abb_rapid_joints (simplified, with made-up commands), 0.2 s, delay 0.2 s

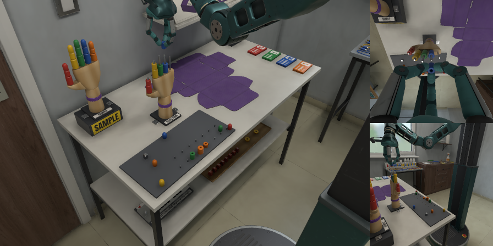R joints 10 46 73 39 -102 121, 619 -28 334, 0 0 -100, -45 -89 0, 12, tips 0 -15 152, 12 7 152, -12 7 152. Torso joints 805. Base. Camera -147 542 790, 57 -49 -66, -66 -75 -1
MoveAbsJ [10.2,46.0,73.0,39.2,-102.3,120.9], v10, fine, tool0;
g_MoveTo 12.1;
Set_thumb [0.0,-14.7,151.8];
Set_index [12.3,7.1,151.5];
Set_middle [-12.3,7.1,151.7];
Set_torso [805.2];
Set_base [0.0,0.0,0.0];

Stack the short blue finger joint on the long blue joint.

MoveAbsJ [10.2,44.4,69.9,38.7,-98.6,117.9], v100, fine, tool0;
g_MoveTo 0.0;
Set_thumb [0.0,-3.5,146.3];
Set_index [-2.5,0.2,142.8];
Set_middle [3.6,-1.8,141.8];
